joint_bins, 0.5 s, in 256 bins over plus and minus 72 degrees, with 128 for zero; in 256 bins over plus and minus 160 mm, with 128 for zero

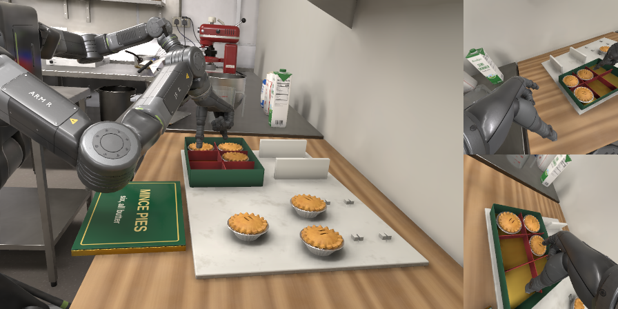R joints 57 24 -48 103 45 -85 13, 513 -55 106, 8 -9 -99, 76 66 0, 66, tips 15 -8 124, 15 102 125, 6 43 74, -10 40 66, -21 39 60. L joints 66 69 -50 105 90 -64 32, 485 275 200, -7 -42 -91, -99 16 0, 72, tips 16 12 123, 16 -106 124, 6 -44 75, -10 -40 66, -22 -39 60. Torso joints 316. Base. Camera 333 -933 375, 24 91 -33, 97 -24 7

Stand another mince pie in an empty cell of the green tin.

119 154 138 136 137 137 111 174 128 128 128 128 128 128 128 128 128 128 128 128 128 128 128 128 128 128 128 128 128 128 190 128 128 128 128 128 128 128 128 128 128 128 128 128 128 128 128 128 128 128
